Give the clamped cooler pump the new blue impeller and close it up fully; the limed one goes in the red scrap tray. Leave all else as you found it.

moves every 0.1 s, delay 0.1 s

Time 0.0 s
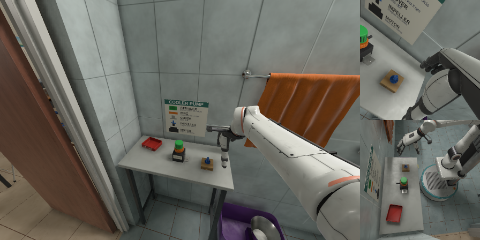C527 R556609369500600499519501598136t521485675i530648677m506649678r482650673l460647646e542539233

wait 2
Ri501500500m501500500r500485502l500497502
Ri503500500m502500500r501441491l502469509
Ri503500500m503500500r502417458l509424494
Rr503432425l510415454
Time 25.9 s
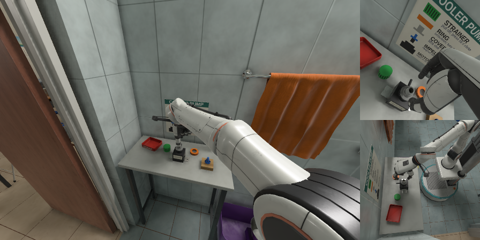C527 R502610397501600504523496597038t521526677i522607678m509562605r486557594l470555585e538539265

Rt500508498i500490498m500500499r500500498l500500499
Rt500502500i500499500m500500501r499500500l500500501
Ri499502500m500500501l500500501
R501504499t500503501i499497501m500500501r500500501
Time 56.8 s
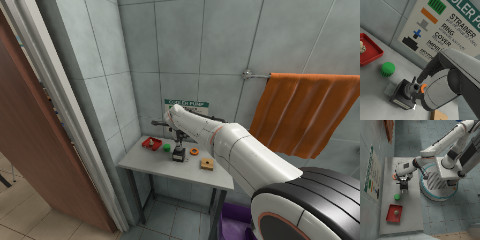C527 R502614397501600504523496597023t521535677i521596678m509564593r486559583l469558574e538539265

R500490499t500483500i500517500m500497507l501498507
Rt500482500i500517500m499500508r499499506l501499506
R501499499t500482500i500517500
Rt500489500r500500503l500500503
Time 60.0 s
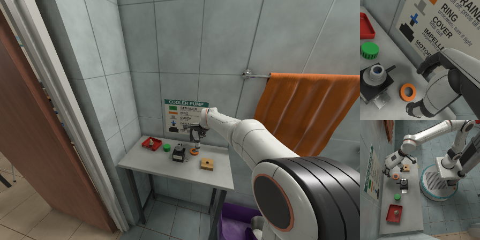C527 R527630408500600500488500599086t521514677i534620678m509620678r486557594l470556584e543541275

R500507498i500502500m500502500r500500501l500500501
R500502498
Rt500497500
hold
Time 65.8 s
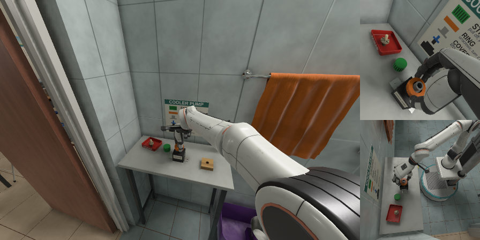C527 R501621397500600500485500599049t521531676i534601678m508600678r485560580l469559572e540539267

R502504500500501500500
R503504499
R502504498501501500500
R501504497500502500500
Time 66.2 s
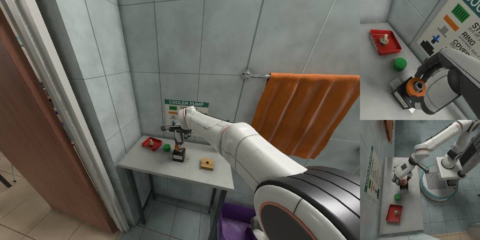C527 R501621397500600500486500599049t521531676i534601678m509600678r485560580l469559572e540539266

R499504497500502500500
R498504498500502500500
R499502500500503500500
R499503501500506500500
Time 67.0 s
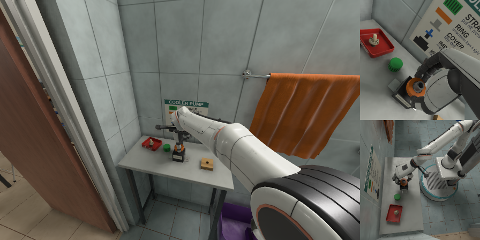C527 R501621397500600500517500599048t520530676i534600678m508599677r485560580l469559572e537540268

R501503500500528500500t505527494i497487497m501488497r500501499
R500503500500520499500
R500503500500511499500
hold
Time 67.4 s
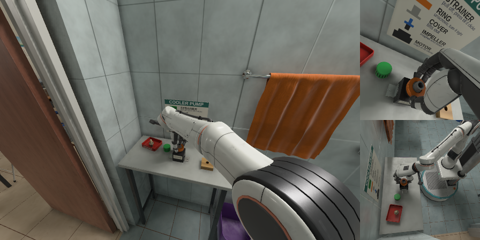C527 R501621397500600500551500586049t521530676i534600678m509599677r486561579l469559572e533541273

hold
R500504506t503522496i498489498m500491498
R499505512t501508499i499496499m500496499
R495505521500498500500t501501500i500502500m500501500
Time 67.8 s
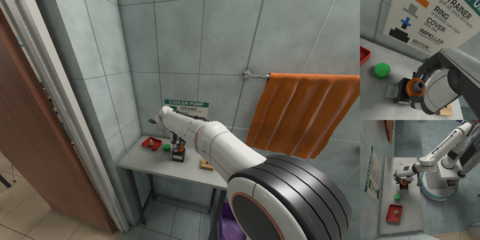C527 R501621398500600500552500585049t519527677i533598678m508598677r486561579l469559572e532542275

R493506529500496500500t503503499m500503500
R501504534501496500500t501505500i501506501m500505501
R512501532502496500500t498506499i501504500m500504500
R524499523502495500500t495504499i500506500m500507500r500499501l500499501
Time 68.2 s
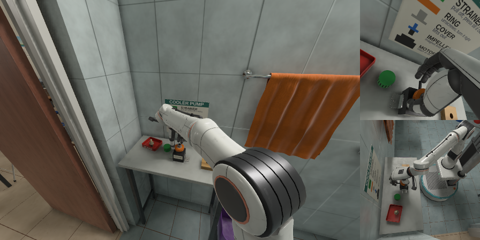C527 R499623409500600499548501588060t526521677i533602678m509601678r486561579l469559572e530546285

R531499510501495500500t493500499i500507500m500508500r500498506l501498505
R532499495501495500500t489496499r500498505l500498504
R526499483501494500500t487491500r500498509l501498508
R514500472501494500500t489486501i500501500l500499505
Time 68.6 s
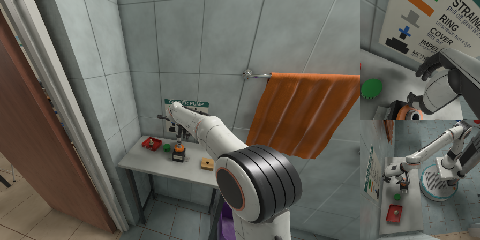C527 R510623412500600499543501590054t524534675i534609678m509610678r486559585l469557577e534544281

R502501468501495500500t494484501r500499506l500500504
R488501471501495499500t500485501l501500502
R478500479500495499500t503490501r500500503l501500502
R472499491500496500500t505495501l501500502
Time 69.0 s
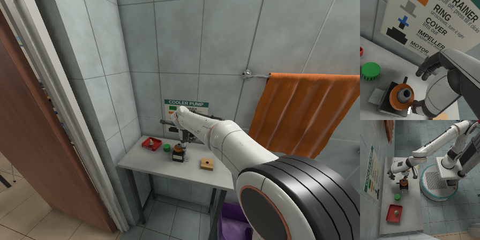C527 R509624401500600500535500594072t514517676i534610678m509610678r486557592l469556582e537541271

R470498503500496500500t505500501l501500502
R475499516499495500500t505503501l501499501
R484499525499495501500t505506501
R498499529500496501500t504510500
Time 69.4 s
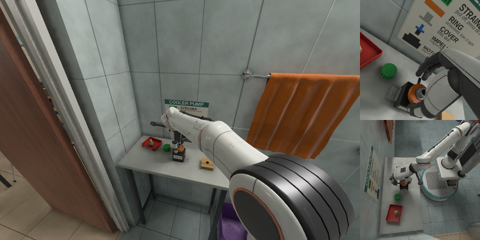C527 R498623404501600499529500596078t520510677i534610678m509610678r486557594l470556584e533543278

R512499528501496500500t501513500
R524499520501495500500t497514499
R531499509501495501500t491511499
R532499494501494500500t487504499
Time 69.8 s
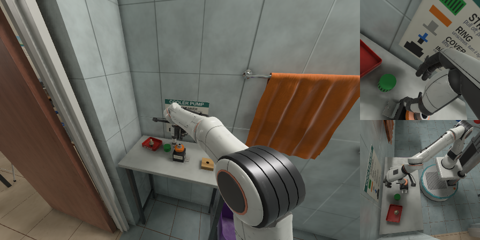C527 R502623414500600499524501597061t533528676i534610678m509610678r486557594l470555584e534545283

R527499481501494500500t485495500
R514501471501495500500t490489501
R500501468501495500500t494487501
R486500473500495500500t499488501
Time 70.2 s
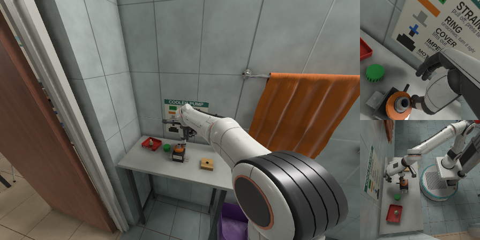C527 R510623407500600500517500599059t515530675i534610678m509610678r486557594l470555584e538541273

R476499480500495500500t504490501
R471499492499496500500t507494501
R470499505499496500500t509499501
R476499518500496500500t509504500
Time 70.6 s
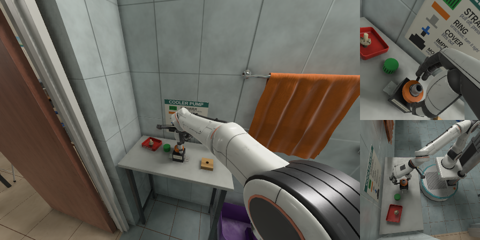C527 R500623401500600500510500600075t515513676i534610678m509610678r486557594l470555584e536541272

R486499527500496501500t507509500
R501499529500496501500t503512500
R514499527501495501500t498513500
R525498518502495500500t493511499
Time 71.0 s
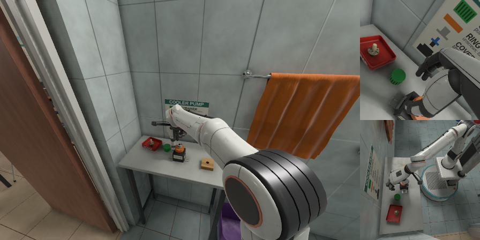C527 R495624411500600499504501600071t531518677i534610678m509610678r486557594l470555584e534544282

R532499506501495500500t488506499
R531499491501494500500t486498500
R525500479501494500500t486491501
R512501471501495500500t490486502
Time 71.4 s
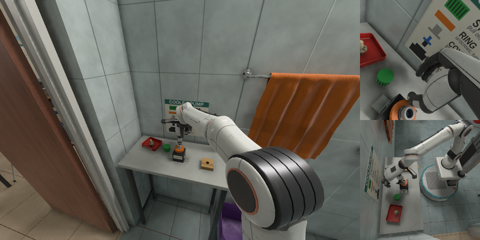C527 R506623412500600500497500600052t522537675i534610678m509610678r486557594l470555584e538543278

R499501467500495500500t495482502
R489500469500496500500t501486501
R484500474499496500500t505489501
R487499482t506495500
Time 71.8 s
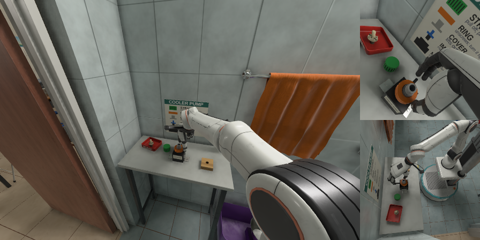C527 R504624400500600501490499599070t515519676i534610678m509610678r486557594l470555584e539540268

R493499488t505502500
Rt504506500
hold
hold
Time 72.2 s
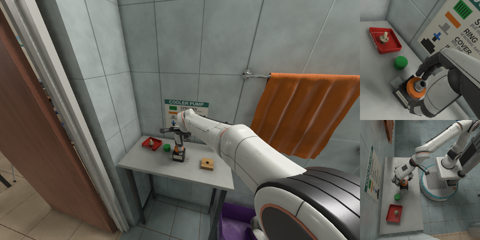C527 R501624396500600500489500599068t520520677i534610678m509610678r486557594l470555584e540539266

R501499499
Rt500503500i500498500m500498500
R501499499500501500500t500508500i500492500m500492500
R501499499501502500500t500512500i500489500m500488500
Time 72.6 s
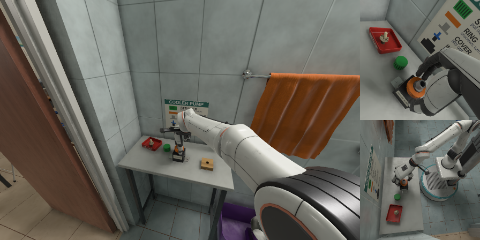C527 R501624396500600499489501599061t521525677i534607678m509607678r486557594l470555584e540539266

Rt500511500i500489500m500488500
R501499498500501500500t500498500i500501500m501500500
Rt502518496i499491498m500492497r500500498l500500499
R500500498500502500500t504539488i498481495m499482493r500500496l500500497
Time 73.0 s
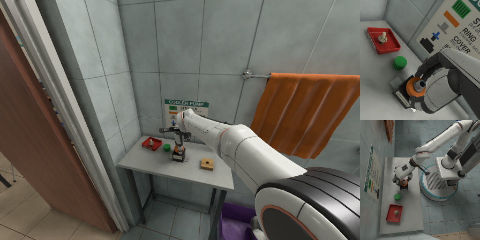C527 R501624396500600500491500600051t521530677i534603678m509602678r486557593l470555584e540539266

R500499499500507500500t506553480i497472492m499474490r500500496l501501496
R501499499500513500500m499474490r500500496l501501496
R501499499500516500500t508553480i496471492m499472489r500500496l501501496
R501499499500517500500r500501496l501501497
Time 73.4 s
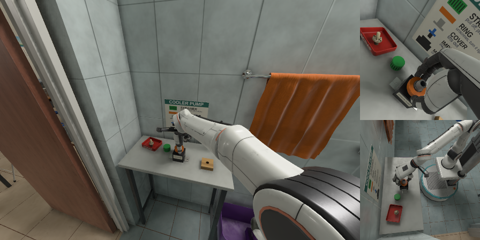C527 R501624396500600500507500600048t517533676i535601678m509602678r486557588l470556579e539539266

R501499499499518500500t511552480m499471489r500501496l500501497
R502499499500517500500t513551480i495473492m498472489r500501496l500501497
R502499499500513500500t515549482i495475493m498473490r499501496l500501497
R503499499500510500500t517547484i495477494m498474491r499501496l500501497
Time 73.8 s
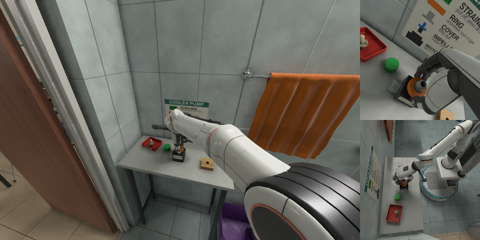C527 R501624396500600501528500596047t513533676i535600678m509601678r486558583l470558575e537540268

R500499499500496500500r499501497
Rt517547483i495476493m499476491r500502498l500501498
Rt516547483m499477491
hold
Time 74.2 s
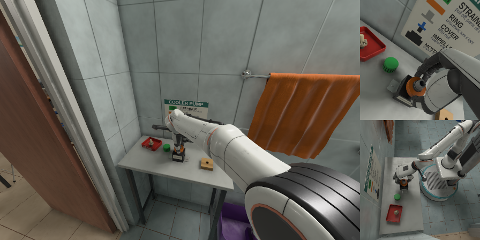C527 R501624396500600500524500597047t517532676i534601678m507599677r486560580l469559572e537540268

hold
R499498500t508525494i498487497m500488496
Rt500499500i500499500m501500500
Ri500501500m500501500
R499498499t501499500i500502500m500501500
Rt501499500i500502500m500502500
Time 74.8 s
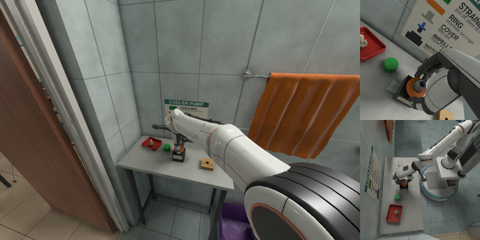C527 R501623396500600500524500597052t516529676i535603678m507602678r486560580l469559572e537540268

R499496499t501499500i500503500m500502500
R500488499t503492500i500508500m501508500r500500504l501498505
R499478500t505486500i499512500m501515500r500498505l500498504
R494469506500501500500i499512500m501514500r500496506l501497508
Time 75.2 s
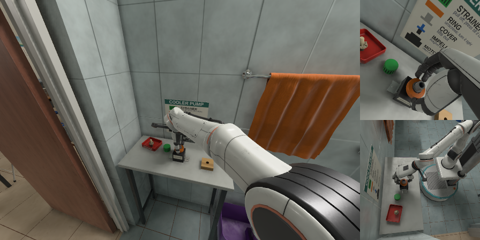C527 R500619396499600501525500597069t519521676i534611678m508611678r486559583l469557576e537540268

R486468514500502500500t502494500i499506500m501506500r500498507l500499505
R474479525500503500500i500501500r500499506l500500505
R466494533500504500500t500501500r500501505l501500502
R464510535499504500500r500500503l501500502
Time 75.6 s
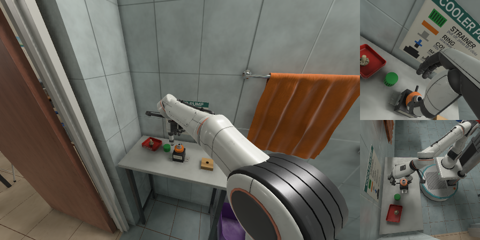C527 R490610407500600500529500596080t521515676i534617678m509617678r486557591l469556582e531544279

R466522533500503500500r500500503l501500502
R477534522501502500500l500500502
R489540511l500499502
R497533503
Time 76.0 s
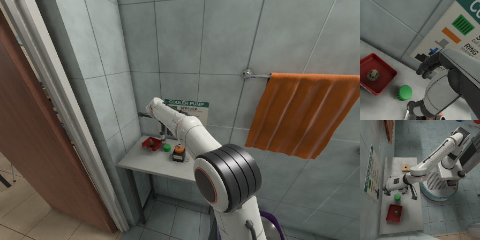C527 R480623417501600499532501595080t521516676i534617678m509617678r486557594l470556584e522551292

R500522500
R501510499
hold
hold
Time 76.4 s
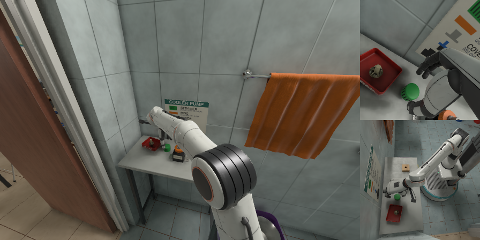C527 R480629417500600500532500595080t521516676i534617678m509617678r486557594l469555585e522552292

R501499499
R501501498t501503500i500497500m500497500
R501509497t501509500i500492500m500491500
R500516496t500512500i500488500m500488500
R500519496t500511500i500488500m500488500
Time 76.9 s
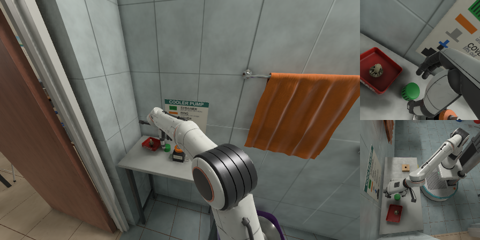C527 R480632416500600500532500595068t522522676i534611678m509611678r486557594l469555585e522552292

R501518497t500510500i500487500m500488500
R501513498t500509500i500487500m500487500
R501508499t500509500i500494500m500494500
R500503499t500499500m500499500
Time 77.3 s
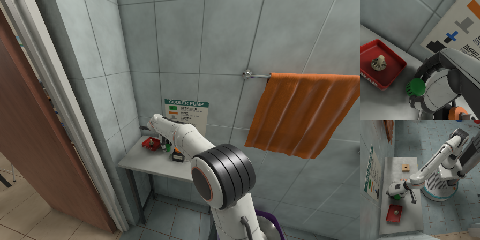C527 R480639416500600500532500595043t521532677i534596679m509596679r486557594l469555585e522552293

R500502498t501511498i499494498m500496498r500500498l501501498
R500494498t502522494i498488496m499490495r500500496l501501496
R501485498t503531491i498485495m499486494r500500496
R501480499i498485496r500500496l501501496
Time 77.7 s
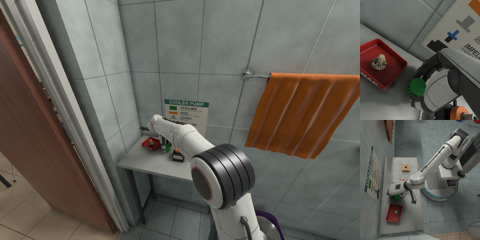C527 R480638416500600500532500595041t521533676i534596678m509595677r486557591l470556582e522552292

R501483499t503531492i498483496m500486496r500500496l501501497
R501490499r500500496l501501497
Rr500501496l500501497
Rr499501496l500500497
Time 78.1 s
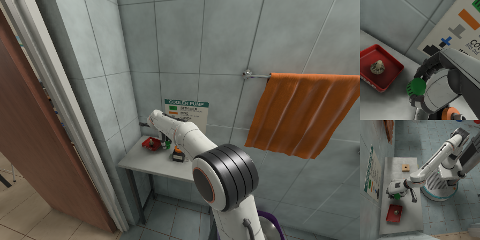C527 R480632416500600500532500595041t521533676i534595678m509595678r486557586l470557578e522551291

Rr499501496l500501497
R500497499
R500489499r500501497l500501497
R501480499
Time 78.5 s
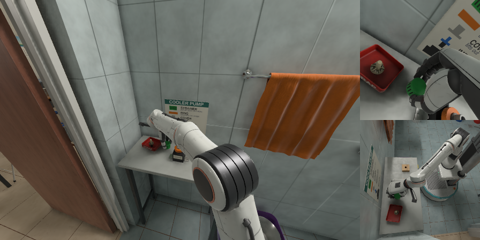C527 R480632416500600500532500595041t521533676i534595678m509595678r486558582l469559574e522551291

R502466499r500502498
R503458497
R510456490501499500500
R520461481502498499500r499502499
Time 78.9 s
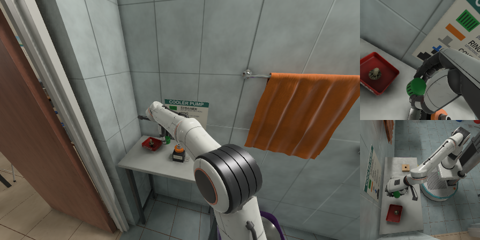C527 R481617415500600501532499595041t521533676i534595678m509595678r486560580l469559572e524549288

R530474472504497499500
R535488466505496499500
R535497466504496498500
R530499470504496498500
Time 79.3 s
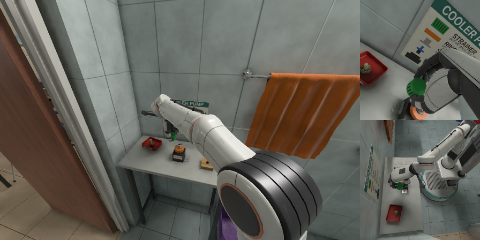C527 R493608403501600507527493596041t521533676i534595678m509595678r485561579l469559572e535540270

R521504479
R511507488
R504505496
R502501498500500500500
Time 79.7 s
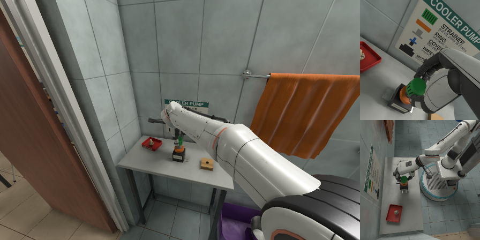C527 R500610396502599510524489596041t521533676i534595678m509595678r485561579l469559572e539539262

R501499499
hold
hold
hold
R501500499
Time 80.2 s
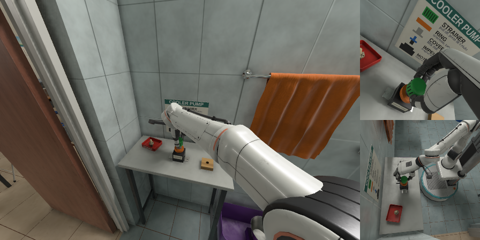C527 R501610396502599511524489596041t521533676i534595678m509595678r485561579l469559572e539539262

R502501499
R503502500
R502502501
R501502501
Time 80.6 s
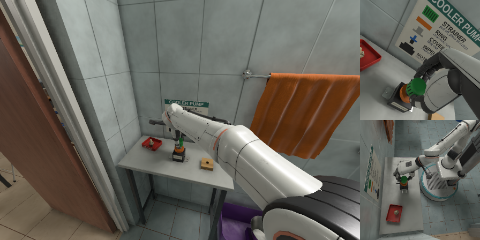C527 R501611396502599510524489596041t521533676i534595678m509595678r485561579l469559572e539539262

R501501501
R502500502499500500500
R502500502496500501500
R502501502494500501500
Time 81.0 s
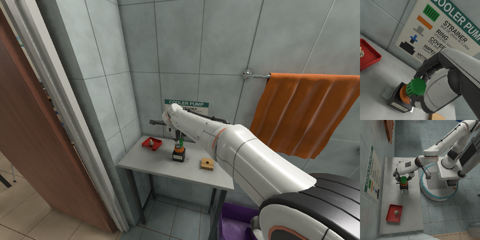C527 R501612397501600508524492597041t521533676i534595678m509594678r485561579l469559572e539539264

R502502502493500502500
R501503501495500502500
R501503500
R501503499500500500500
